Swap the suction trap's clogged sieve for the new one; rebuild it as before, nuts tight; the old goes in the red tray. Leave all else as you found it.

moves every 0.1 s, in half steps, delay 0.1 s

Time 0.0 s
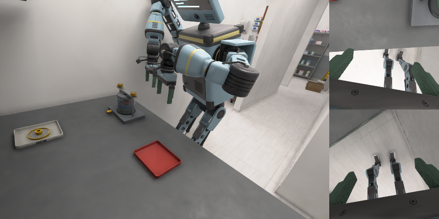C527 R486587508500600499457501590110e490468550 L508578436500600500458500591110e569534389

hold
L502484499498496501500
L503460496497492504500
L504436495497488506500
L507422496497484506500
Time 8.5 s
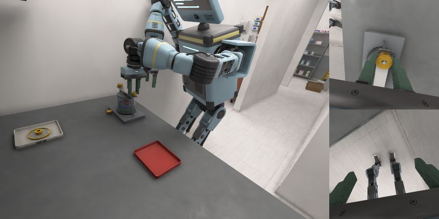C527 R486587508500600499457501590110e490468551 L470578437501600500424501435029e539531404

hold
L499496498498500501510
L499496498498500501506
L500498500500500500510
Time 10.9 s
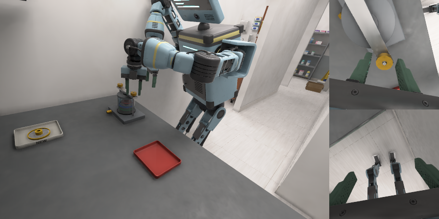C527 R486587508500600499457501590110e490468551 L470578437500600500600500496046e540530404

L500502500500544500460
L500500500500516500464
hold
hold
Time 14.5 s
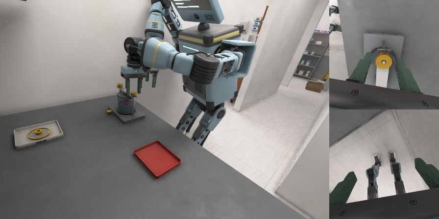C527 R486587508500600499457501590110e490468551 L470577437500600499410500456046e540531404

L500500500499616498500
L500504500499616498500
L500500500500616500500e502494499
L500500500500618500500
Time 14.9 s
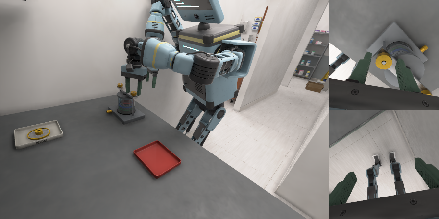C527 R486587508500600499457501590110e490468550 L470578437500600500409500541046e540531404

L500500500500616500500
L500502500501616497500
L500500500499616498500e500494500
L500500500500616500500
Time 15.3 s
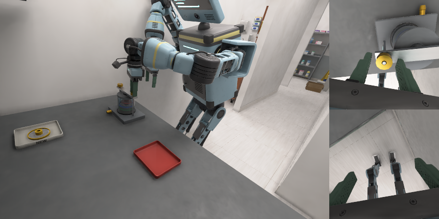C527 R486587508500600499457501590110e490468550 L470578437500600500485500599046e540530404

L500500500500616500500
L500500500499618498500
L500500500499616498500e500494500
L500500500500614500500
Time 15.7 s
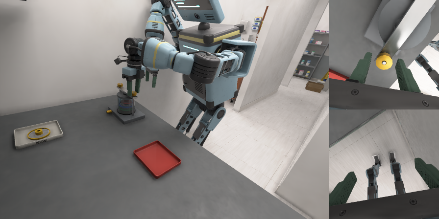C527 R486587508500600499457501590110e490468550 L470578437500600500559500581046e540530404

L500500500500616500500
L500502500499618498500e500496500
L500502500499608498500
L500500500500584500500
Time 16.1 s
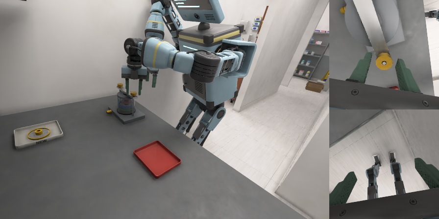C527 R486587508500600499457501590110e490468550 L470578437500600499600500496046e540529404

L500500500500558500460
L500500500500530500460
L500500500500510500460
L500500500500500500471
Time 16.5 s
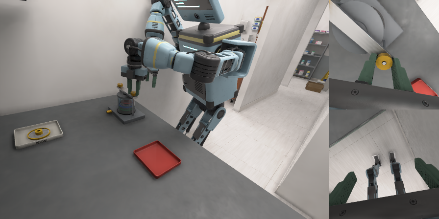C527 R486587508500600499457501590110e490468550 L470578437500600500595500469029e540530404

L500498500500488500500
L500498500500448500500
L500498500501410502500e500496500
L500498500501394502500
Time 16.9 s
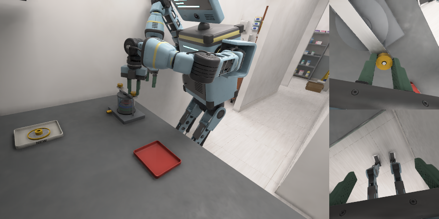C527 R486587508500600499457501590110e490468550 L471578437500600500600500506029e540529404

L500498500501390502500
L500498500501390502500e499498498
L500496500499390503500
L500496500498388501500
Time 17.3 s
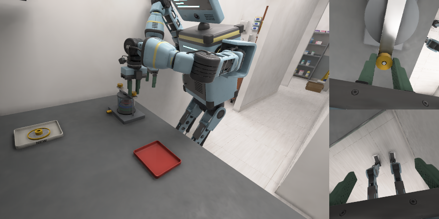C527 R486587508500600499457501590110e490468550 L471578437500600500571500571029e540529404

L500496500498390501500
L500496500499392503500e500496500
L500496500499390503500
L500496500498390501500
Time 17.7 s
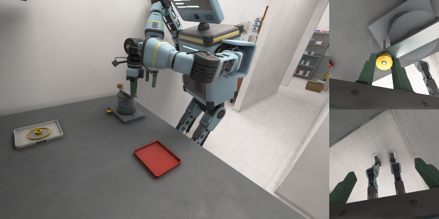C527 R486587508500600499457501590110e490468551 L471578437500600500494500600029e540530404

L500496500500390500500e500498500
L500494500498390501500
L500494500498390501500
L500494500499392503500e500498500
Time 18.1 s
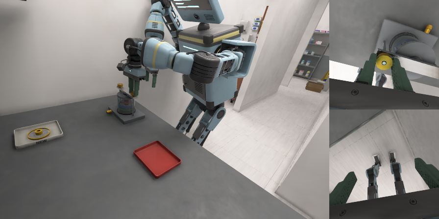C527 R486587508500600499457501590110e490468551 L471578437500600500422501563029e540530404

L500494500499390503500
L500494500501390502500
L500494500501390502500e500496500
L500494500500388500500
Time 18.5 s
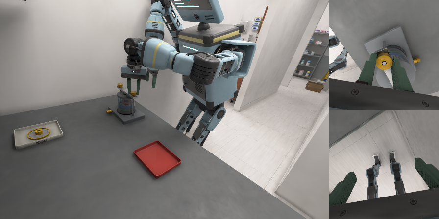C527 R486587508500600499457501590110e490468551 L470578437500600500401500484029e540531404

L500494500500400500500
L500494500498442501500
L500494500498482501500
hold
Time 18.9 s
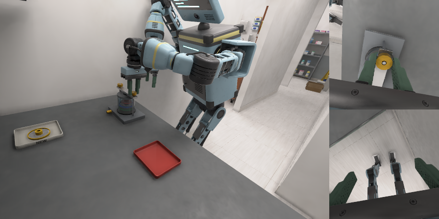C527 R486587508500600499457501590110e490468550 L470578437501600500426500433029e540531404

hold
L500494500501500502510
L500494500501500502506
hold
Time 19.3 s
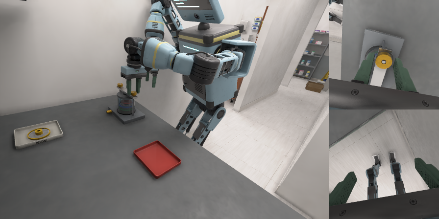C527 R486587508500600499457501590110e490468550 L470577437499600500426500433035e540531404

L502504499499500498500
L500502500499510498511
L500500500500554500500
L500500500500596500500e502494499
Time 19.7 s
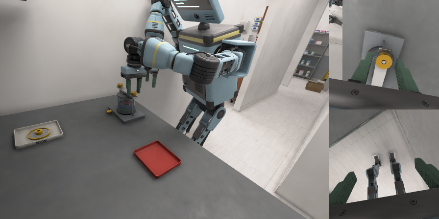C527 R486587508500600499457501590110e490468550 L470577437500600500420500439046e540531404

L500502500500614500500
L500500500500618500500
L500502500499616498500e500496500
L500500500499616498500
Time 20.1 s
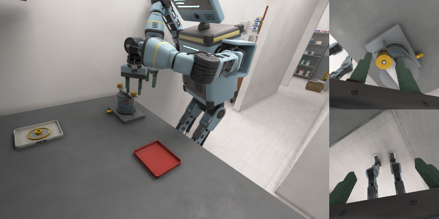C527 R486587508500600499457501590110e490468550 L470577437500600500402500520046e540531404

L500500500500616500500
L500502500500618500500
L500500500499616498500e500494500
L500500500499616498500
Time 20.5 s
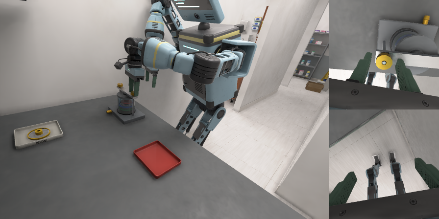C527 R486587508500600499457501590110e490468550 L470578437500600500454500589046e540530404

L500500500500616500500
L500500500500616500500
L500500500499616498500e500494500
L500502500499616498500
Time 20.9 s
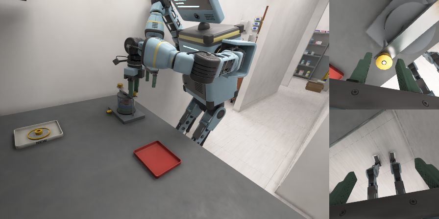C527 R486587508500600499457501590110e490468550 L470578437500600500539500592046e540530404

L500500500499618498500
L500500500500616500500
L500500500502616499500e502494499
L500502500499610498500
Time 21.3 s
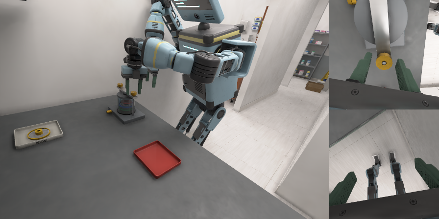C527 R486587508500600499457501590110e490468550 L470578437500600500596500528046e540530404

L500500500500586500500
L500500500500558500460
L499498498500530500460
L500500500500510500460
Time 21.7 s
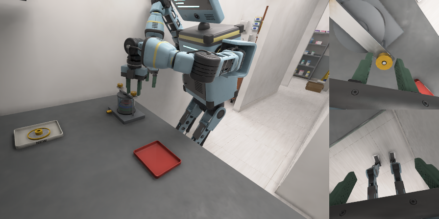C527 R486587508500600499457501590110e490468550 L470578437500600500595500470029e540529404

L500500500500500500471
L500500500500488500500
L500500500500448500500
L500500500500410500500e500496500
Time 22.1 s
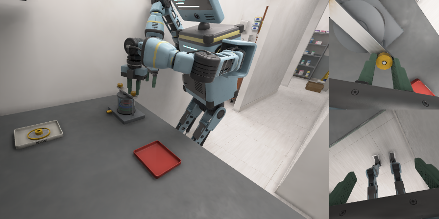C527 R486587508500600499457501590110e490468550 L470578437500600500598500478029e540529404

L500500500500394500500
L500498500501390502500
L500498500499390503500
L500498500498390501500e500496500
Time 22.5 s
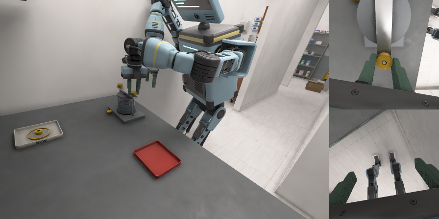C527 R486587508500600499457501590110e490468550 L471578437500600500578500563029e540530404

L498498501498390501500
L498498501498390501500
L500498500499390503500e502498499
L500498500499390503500
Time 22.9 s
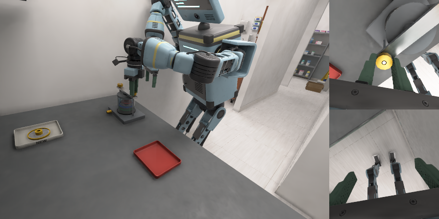C527 R486587508500600499457501590110e490468550 L471578437500600500505500600029e540530404

L500496500498390501500
L499496498500392500500e498498501
L499496498498390501500
L499496498498390501500
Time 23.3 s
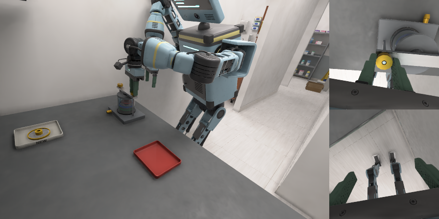C527 R486587508500600499457501590110e490468550 L471578437500600500437500578029e540530404

L499496498498388501500e500498500
L499496498498388501500
L499494498499388503500
L499494498499390503500e500496500
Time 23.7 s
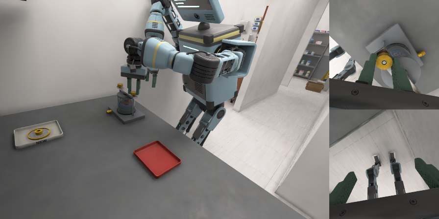C527 R486587508500600499457501590110e490468550 L471578437500600500400500505029e540530404

L499494498498390501500
L499494498498400501500
L500494500499440503500
hold
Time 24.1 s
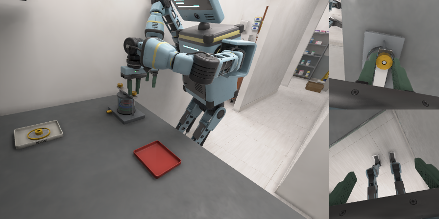C527 R486587508500600499457501590110e490468550 L470578437501600500424501435029e540531404

hold
L500494500500500500510
L500494500500500500506
L500496500498500501515
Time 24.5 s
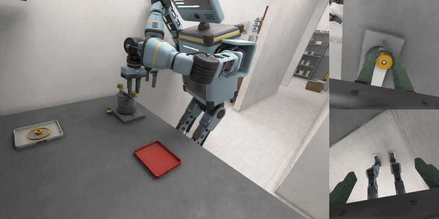C527 R486587508500600499457501590110e490468550 L470577437500600500426500433038e540531404

L502504499500530500500
L500502500500578500500e501494497
L500502500499608498500
L500500500499616498500
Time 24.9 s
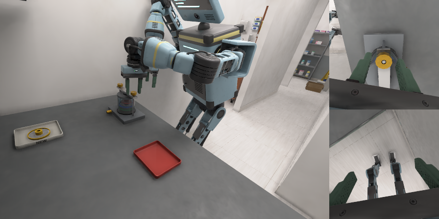C527 R486587508500600499457501590110e490468550 L470577437500600500406500466046e540530404

L500500500500616500500
L500502500500616500500e502494499
L500502500499616498500
L500500500499618498500
